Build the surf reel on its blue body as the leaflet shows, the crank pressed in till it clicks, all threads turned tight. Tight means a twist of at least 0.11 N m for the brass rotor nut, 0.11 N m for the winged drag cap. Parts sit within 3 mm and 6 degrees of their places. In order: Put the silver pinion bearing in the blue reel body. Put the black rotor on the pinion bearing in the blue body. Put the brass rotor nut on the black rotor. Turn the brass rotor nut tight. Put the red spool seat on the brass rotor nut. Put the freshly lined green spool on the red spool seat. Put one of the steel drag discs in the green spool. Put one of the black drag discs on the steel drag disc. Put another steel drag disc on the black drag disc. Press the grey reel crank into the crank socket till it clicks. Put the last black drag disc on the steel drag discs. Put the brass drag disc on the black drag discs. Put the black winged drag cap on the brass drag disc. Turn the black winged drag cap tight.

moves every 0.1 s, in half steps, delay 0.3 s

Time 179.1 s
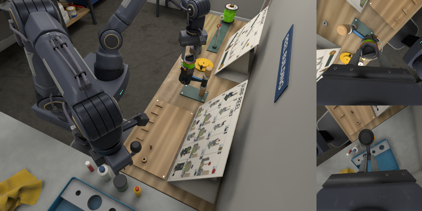C552 R473628297500600500562500422009e427559360 L538644432500600501402500479051e494580496

L499498502500388500500
L497498501500386500500
L497498501500386500500
L497498501500388500500
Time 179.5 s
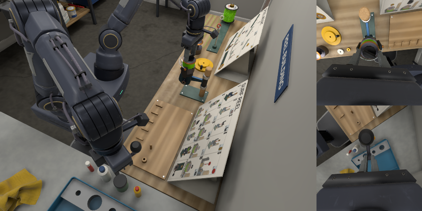C552 R473628297500600500562500422009e427559360 L538644432500600500447500415051e491576493

L498500499500390500500
L498500499500390500500e494492490
L497498501500388500500
L497498501500388500500
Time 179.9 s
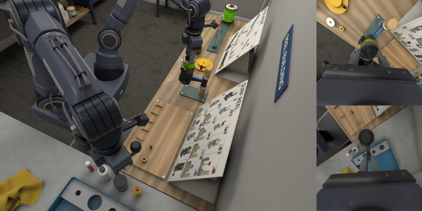C552 R473628297500600500562500422009e427559360 L538644432500600500516500401051e487572490

L497498501500390500500
L497498501500396500485
L499498502500436500500
L499498502500486500500
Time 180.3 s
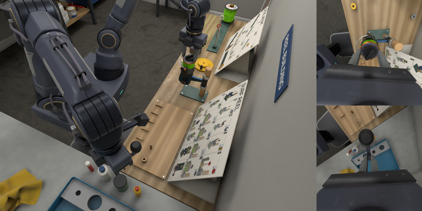C552 R473628297500600500562500422009e427559360 L538644432500600500582500443051e485570488

L498500499500544500500
L496500500500590500500
L496500500500614500500e517516514
L496500500500620500493
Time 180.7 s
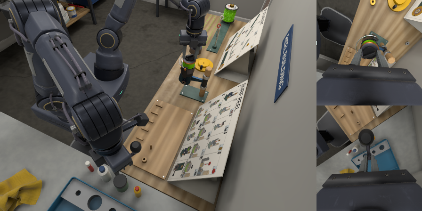C552 R473628297500600500562500422009e427559360 L538644432500600500600500497043e484568486

L496500500500618500504
L496500500500616500500
L495500501500618500500
L495500501500620500500
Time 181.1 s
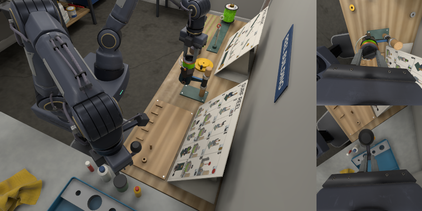C552 R473628298500600500562500422009e427559360 L539644432500600500572500431041e486571488

L495500501500620500500e520522518
L495500501500618500500
L495500501502620501500
L495500501502616501500
